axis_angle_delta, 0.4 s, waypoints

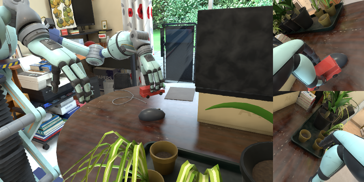R 553 -17 225, 0 0 -100, 100 0 0, 96, tips 15 -12 123, 21 106 124, 4 106 125, -13 107 122. L 604 343 100, 6 1 -100, -75 66 -3, 27, tips 15 -24 124, 20 -66 126, 4 -66 126, -13 -66 121. Camera 920 -329 405, -46 80 -39, 88 47 -7

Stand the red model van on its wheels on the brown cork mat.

right position: 0.0 0.0 0.0
left position: 3.4 9.6 0.1; rotation: 0.02 -0.04 1.00 18.7; gripper: 1.2; thumb: 0.0 -1.6 -0.4; index: 0.0 1.0 -0.3; middle: 0.0 0.6 -0.2; ring: 0.0 0.1 0.0
